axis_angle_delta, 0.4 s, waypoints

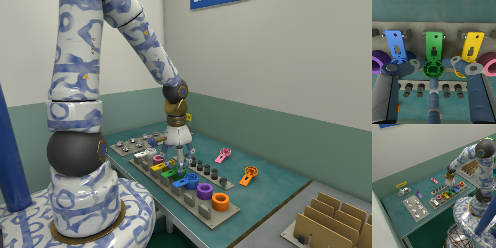R 354 42 48, 2 -1 -100, 50 87 0, 36, tips 0 -26 147, 22 12 146, -24 14 146. Base. Camera -41 -468 416, 61 73 -32, 77 -64 -1

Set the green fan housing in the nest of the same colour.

position: 0.0 0.0 -0.2; rotation: 0.72 -0.68 -0.14 0.1; gripper: 2.2; thumb: 0.0 0.4 -0.2; index: -0.5 -0.4 -0.2; middle: 0.6 -0.3 -0.2
base: 0.0 0.0 0.0
